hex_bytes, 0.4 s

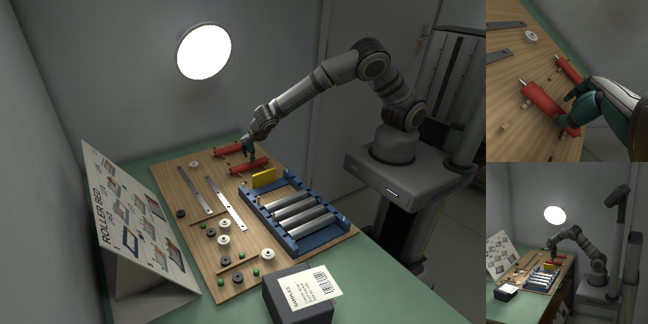R 0 583 902, 3 100 -4, -47 5 88, 20, tips 13 16 104, 12 62 105, 5 36 62. Base. Camera 647, -2 55 83, 100 4 0

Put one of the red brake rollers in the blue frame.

803807816800800800BF6800800800800800800800800800800800800
